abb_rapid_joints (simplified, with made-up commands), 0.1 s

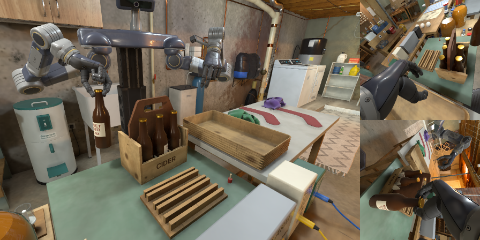R joints 96 75 -57 122 119 -84 -72, 345 -264 313, 51 3 -86, -1 100 2, 20, tips 15 27 124, 25 63 126, 6 61 125, -10 43 56, -22 42 51. L joints 54 80 -52 110 90 -91 20, 428 152 332, -10 -14 -98, -82 58 1, 45, tips 15 -17 124, 24 -76 125, 7 -77 125, -10 -40 66, -21 -39 59. Torso joints 590. Base. Camera 1034 -359 463, -78 51 -36, 53 85 3
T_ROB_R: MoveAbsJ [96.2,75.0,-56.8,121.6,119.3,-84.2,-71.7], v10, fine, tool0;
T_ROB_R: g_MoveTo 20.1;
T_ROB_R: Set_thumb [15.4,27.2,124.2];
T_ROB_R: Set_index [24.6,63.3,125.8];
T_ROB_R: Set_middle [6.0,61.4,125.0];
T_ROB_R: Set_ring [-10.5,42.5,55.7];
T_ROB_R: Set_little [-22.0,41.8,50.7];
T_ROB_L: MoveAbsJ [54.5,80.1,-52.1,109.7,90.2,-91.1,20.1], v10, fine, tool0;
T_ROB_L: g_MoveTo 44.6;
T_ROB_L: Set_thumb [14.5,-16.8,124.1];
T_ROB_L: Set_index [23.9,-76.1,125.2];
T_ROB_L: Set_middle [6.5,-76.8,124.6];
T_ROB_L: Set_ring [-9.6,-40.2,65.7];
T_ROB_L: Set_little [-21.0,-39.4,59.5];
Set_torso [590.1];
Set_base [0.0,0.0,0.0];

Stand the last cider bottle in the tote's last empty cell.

T_ROB_R: MoveAbsJ [91.8,77.4,-55.2,125.2,123.0,-82.4,-67.6], v300, fine, tool0;
T_ROB_R: g_MoveTo 5.4;
T_ROB_R: Set_thumb [17.5,52.3,115.9];
T_ROB_R: Set_index [21.5,48.0,120.4];
T_ROB_R: Set_middle [5.5,52.1,120.8];
T_ROB_R: Set_ring [-10.7,42.8,55.4];
T_ROB_R: Set_little [-21.6,41.7,50.6];
T_ROB_L: MoveAbsJ [54.5,80.0,-52.2,109.7,90.1,-91.0,20.0], v10, fine, tool0;
T_ROB_L: g_MoveTo 44.8;
T_ROB_L: Set_thumb [14.6,-16.9,124.1];
T_ROB_L: Set_index [23.8,-76.6,125.1];
T_ROB_L: Set_middle [6.5,-76.9,124.5];
T_ROB_L: Set_ring [-9.7,-40.9,65.8];
T_ROB_L: Set_little [-20.7,-39.4,59.6];
Set_base [-0.1,0.0,0.0];
